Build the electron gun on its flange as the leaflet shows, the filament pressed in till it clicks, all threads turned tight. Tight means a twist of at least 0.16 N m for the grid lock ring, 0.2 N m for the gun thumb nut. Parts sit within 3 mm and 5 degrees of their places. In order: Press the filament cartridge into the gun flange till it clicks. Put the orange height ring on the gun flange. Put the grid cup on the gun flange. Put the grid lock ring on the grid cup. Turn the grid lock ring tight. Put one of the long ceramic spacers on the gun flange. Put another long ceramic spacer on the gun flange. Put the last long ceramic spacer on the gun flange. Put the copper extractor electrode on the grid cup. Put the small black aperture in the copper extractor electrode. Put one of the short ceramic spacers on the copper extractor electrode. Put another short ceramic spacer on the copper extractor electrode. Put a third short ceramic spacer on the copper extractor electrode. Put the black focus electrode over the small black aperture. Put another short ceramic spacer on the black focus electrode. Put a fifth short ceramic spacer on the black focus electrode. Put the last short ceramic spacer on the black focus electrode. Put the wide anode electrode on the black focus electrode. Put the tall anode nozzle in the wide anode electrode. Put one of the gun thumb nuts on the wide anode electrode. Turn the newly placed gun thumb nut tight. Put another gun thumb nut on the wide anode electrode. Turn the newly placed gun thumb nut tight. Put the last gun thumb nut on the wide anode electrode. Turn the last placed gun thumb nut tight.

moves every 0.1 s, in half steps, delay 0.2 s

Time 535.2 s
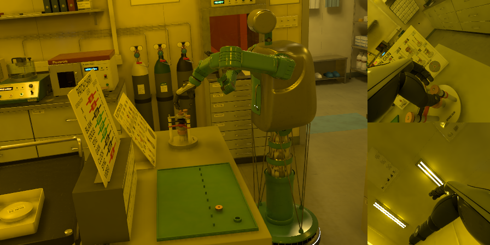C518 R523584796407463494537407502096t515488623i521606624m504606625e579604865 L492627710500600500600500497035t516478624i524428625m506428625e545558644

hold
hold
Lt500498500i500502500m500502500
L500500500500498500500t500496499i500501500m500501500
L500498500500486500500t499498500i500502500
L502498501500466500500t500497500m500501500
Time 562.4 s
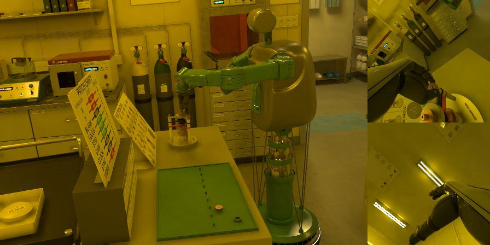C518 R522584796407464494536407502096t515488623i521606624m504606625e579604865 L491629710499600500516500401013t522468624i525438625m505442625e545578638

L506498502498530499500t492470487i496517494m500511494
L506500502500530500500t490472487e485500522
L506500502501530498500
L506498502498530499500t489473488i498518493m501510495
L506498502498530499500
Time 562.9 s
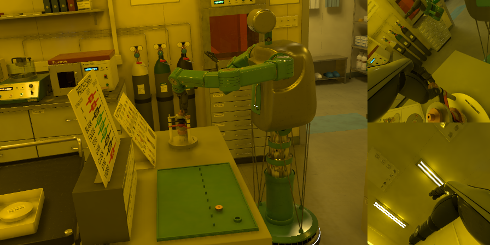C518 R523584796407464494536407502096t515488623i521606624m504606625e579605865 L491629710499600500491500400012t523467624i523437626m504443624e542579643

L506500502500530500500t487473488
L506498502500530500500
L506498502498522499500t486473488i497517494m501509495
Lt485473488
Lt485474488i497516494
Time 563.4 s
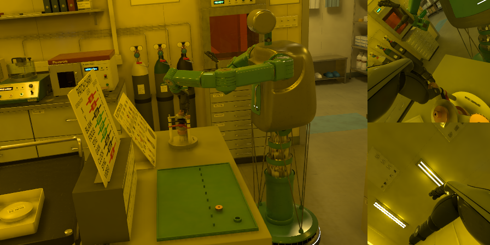C518 R522584796407463494536407502096t515488623i521606624m504606625e579605865 L491629710500600501467501405012t523467624i525438626m504443625e539580650

Lm501508496
L502500501500500500500
hold
hold
hold
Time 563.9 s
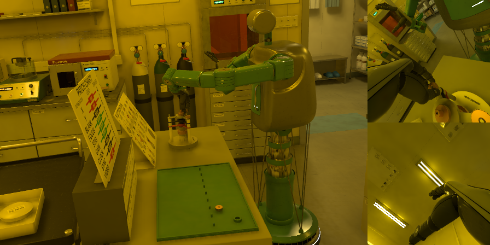C518 R523584796407463494536407502096t515488623i521606624m504606625e579605865 L491629710500600501467501406013t522468624i525437626m505443625e539581650

L500500500500500500500
hold
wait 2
Lt489475489i497516494
L504500501500506500500t494488496i498508497m501504498
L506498502498508499500t500501500i499500500m500499500
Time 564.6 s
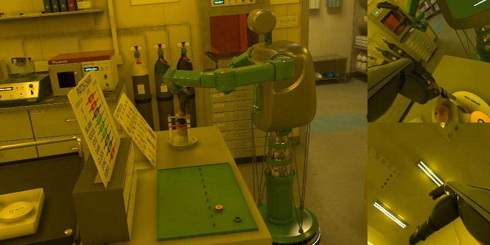C518 R523584796407463494537407502096t515488623i521606624m504606625e579605865 L491629710500600501468501405013t522468624i525437626m505443625e539581650

Li500499500
Lt499501500i500498500m500498500
Lt499501500i501497500m500499500
L501498498t499502499i500496500m500498499
L501484498t496508500i500493500m500489500
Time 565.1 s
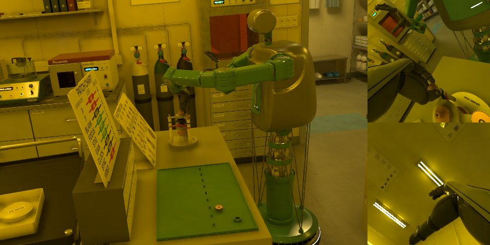C518 R523584796407463494537407502096t515488623i521606624m504606625e579605865 L492629710500600500465500406019t522471624i525435626m505439625e539581651

L500470497499498502500t494507500i499495500m501488500
L496468492500488500500t495504501m501491500
L493472487500476500500t497501500i499500500m501498500
L492476484500468500500t498499500m501501500
L494480482500466500500
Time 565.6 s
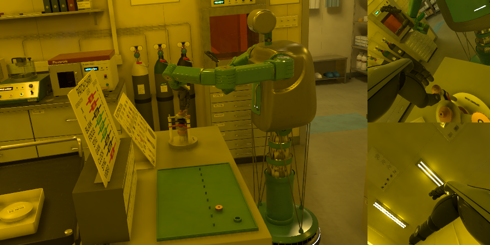C518 R523584796407463494537407502096t515488623i521606624m504606625e579605865 L491622708500600500476500403034t516478624i524429626m506428625e540578648

L494482482500466500500t499500500
L492482484500464500500e518482468
L491482483500464500500e519480469
L491482483502466501500e522482469
L494482482502466501500
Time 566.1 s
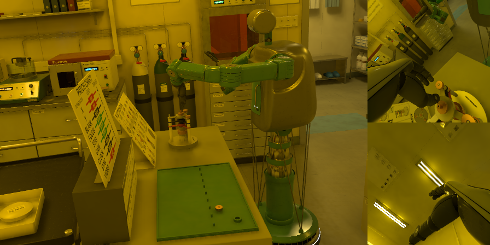C518 R523584796407463494537407502096t515488623i521606624m504606625e579605865 L489617704500600500506500400033t515477624i524429626m506429625e545574639

L494482482500464500500
L494482482500464500500
L492482484500466500500
L492484484500470500500
L493486487500472500500
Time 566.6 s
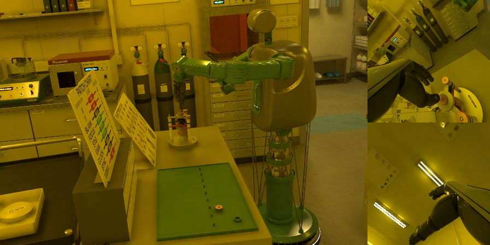C518 R523584796407463494537407502096t515488623i521606624m504606625e579604865 L487613699500600500537500407033t515477624i524429626m506429625e550569632

L495490491500480500500
L498494493500488500500
hold
hold
hold
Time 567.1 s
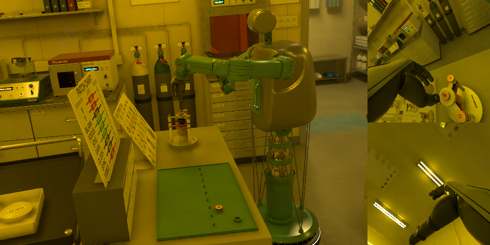C518 R523584796407463494537407502096t515488623i521606624m504606625e579604865 L486610697500600500552500414033t515477624i524429626m506429625e552567630

B501502502
B504509508
B508518516
B512528525
B516536532
B519544539
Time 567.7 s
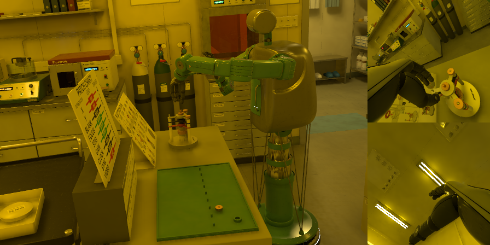C518 R517584784407463490536407504096t515488623i521606624m504606625e570604856 L486610683500600500556500417033t515477624i524429626m506429625e554567619

B521550544
L500500497 B523555548
B524558552
B525560554
B525560554
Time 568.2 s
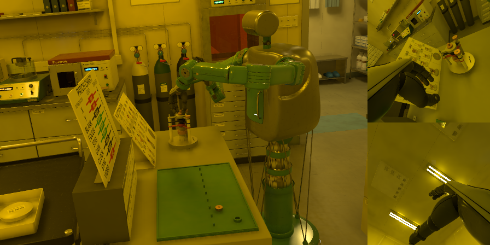C518 R502584736411463474535407510096t515488623i521606624m504606625e541604815 L488610631500600500569500428033t515477624i524429626m506429625e567567580

B524559552
B523556550
B522551546
B520546541
B517539535
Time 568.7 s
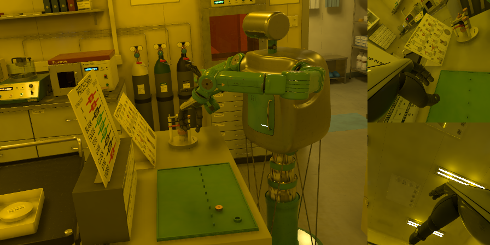C518 R495584678418463457533407517096t515488623i521606624m504606625e518604765 L503610573500600500582500443033t515477624i524429626m506429625e590567539

B513531528
B509522520
B506513511
hold
hold
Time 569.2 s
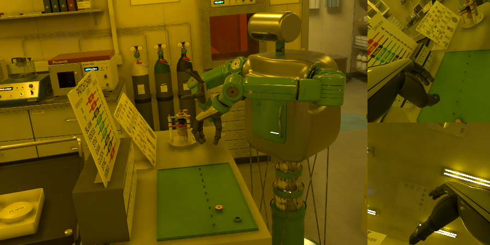C518 R497584650422463449531407520096t515488623i521606624m504606625e511604739 L514610546500600500587500451033t515477624i524429626m506429625e604567521

hold
hold
hold
hold
hold
